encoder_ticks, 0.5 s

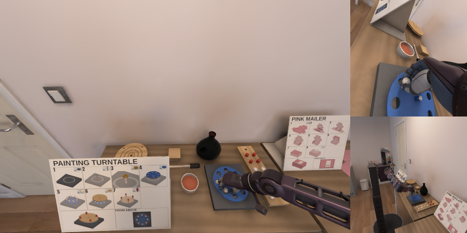R joints 25 81 -60 121 75 -30 -20, 344 -235 61, 0 0 -100, 58 82 0, 13, tips 13 27 105, 20 52 105, 5 52 105, -8 34 49, -18 33 44. Torso joints 730. Base. Camera 136 -6 643, 78 -2 -62, -3 -100 0
2327,2967,1363,3430,2901,1710,1822,13,13,27,105,20,52,105,5,52,105,-8,34,49,-18,33,44,730,0,0,2048

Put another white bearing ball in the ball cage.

2326,2949,1353,3414,2902,1712,1802,1,13,35,103,19,48,104,5,47,104,-9,35,47,-18,34,43,730,0,0,2048
